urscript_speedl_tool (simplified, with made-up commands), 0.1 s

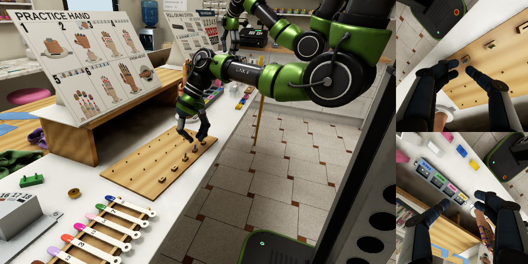R 148 162 1141, 0 100 0, 43 0 -90, 45, tips 0 -31 146, 12 31 147, -12 31 147. L 5 372 675, 15 99 5, -91 16 -38, 12, tips 0 15 145, 12 -14 147, -12 -14 147. Base. Camera 433, 2 46 89, 100 -4 0

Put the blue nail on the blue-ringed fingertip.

right: speedl(in_tool([0.000, 0.000, 0.000, 0.00, 0.00, 0.00]), a=5)
right: rq_move(164)
right: set_thumb([0.000, 0.000, 0.000])
right: set_index([0.000, 0.000, 0.000])
right: set_middle([0.000, 0.000, 0.000])
left: speedl(in_tool([-0.001, 0.009, 0.052, 0.03, 0.04, -0.01]), a=5)
left: rq_move(231)
left: set_thumb([0.000, 0.000, 0.000])
left: set_index([0.000, 0.000, 0.000])
left: set_middle([0.000, 0.000, 0.000])
set_base([0.000, 0.000, 0.00])
